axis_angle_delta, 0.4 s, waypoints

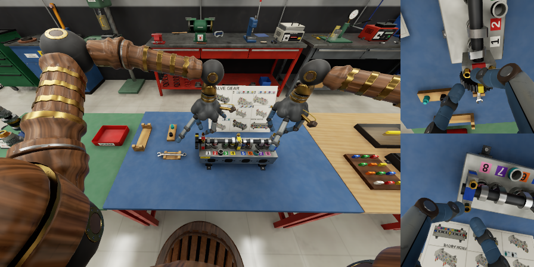R 627 -285 205, 0 0 -100, 39 92 0, 18, tips 0 -19 179, 146 0 158, 0 19 179, -140 0 163. L 568 78 204, -2 9 -100, -66 -75 -5, 19, tips 0 20 178, 146 0 157, 1 -19 179, -146 0 158. Base. Head 10 48. Camera 115 12 690, 65 12 -75, 18 -98 0

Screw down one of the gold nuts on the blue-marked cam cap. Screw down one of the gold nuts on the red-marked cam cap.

right position: 0.0 -0.1 -0.5; rotation: -0.03 0.00 -1.00 11.8; thumb: 0.0 0.0 0.0; index: 0.0 0.0 0.0; middle: 0.0 0.1 0.1; ring: -0.6 0.0 -0.6
left position: -0.2 0.0 -2.1; rotation: -0.18 0.02 -0.98 0.2; gripper: 1.9; thumb: 0.0 0.0 0.0; index: 0.1 0.0 0.0; middle: 0.0 0.0 0.0; ring: 0.0 0.0 0.0
base: 0.0 0.0 0.0
